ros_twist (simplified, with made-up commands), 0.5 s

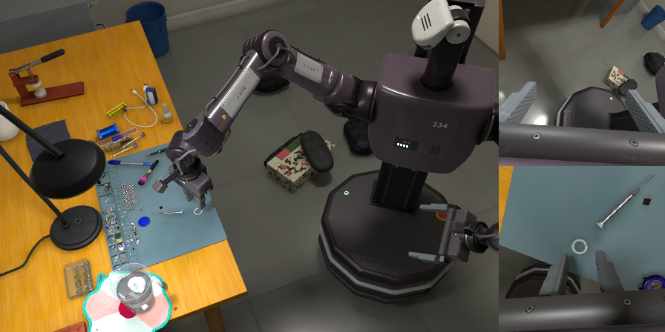R 473 -535 49, 1 0 -100, -36 -93 -1, 33. L 406 37 66, -27 -74 -61, -93 3 37, 110. Camera 1102 -105 1065, -59 -25 -77, -33 94 -5

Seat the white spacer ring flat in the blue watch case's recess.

right_twist: {linear: {x: 0.000, y: 0.001, z: -0.002}, angular: {x: 0.00, y: 0.02, z: 0.02}}
right_gripper: {position: 0.033}
left_twist: {linear: {x: 0.000, y: 0.000, z: 0.000}, angular: {x: 0.00, y: 0.00, z: 0.00}}
left_gripper: {position: 0.110}
